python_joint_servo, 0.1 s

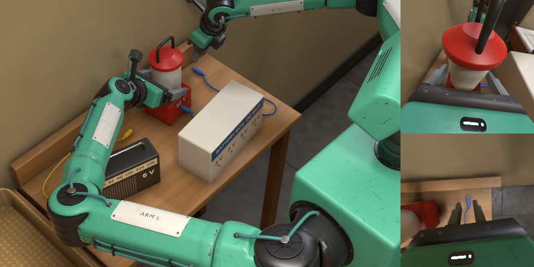R joints 89 36 -98 82 -101 67 -140, 743 -206 74, 31 5 -95, 16 -99 -1, 28. L joints 80 26 -94 77 137 -34 116, 699 -48 106, 11 -88 -47, -99 -13 0, 96. Torso joints 559. Base. Camera -211 737 1311, 46 -46 -76, -70 -71 1
right.servo_j([1.557, 0.622, -1.715, 1.429, -1.767, 1.164, -2.435])
right.gripper.move(0.028)
left.servo_j([1.394, 0.459, -1.638, 1.351, 2.391, -0.587, 2.019])
left.gripper.move(0.096)
torso.move(0.559)
base.move(0.000, 0.000, 0.000)

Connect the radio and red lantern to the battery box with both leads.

right.servo_j([1.526, 0.616, -1.725, 1.421, -1.791, 1.136, -2.418])
left.servo_j([1.394, 0.458, -1.638, 1.350, 2.391, -0.587, 2.019])
